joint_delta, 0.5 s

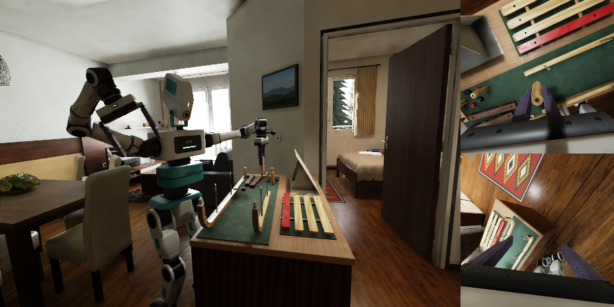R joints -5 114 33 81 -50 100 -128, 408 -435 446, 27 32 -91, -60 -68 -41, 128. L joints 105 67 -90 102 -81 103 -134, 432 360 244, 0 0 -100, 16 -99 0, 25. Torso joints 392. Base. Camera 1139 -813 504, -63 76 -14, 77 63 -5

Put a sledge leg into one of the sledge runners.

R500500500500500500500500 L507360516335495523477475
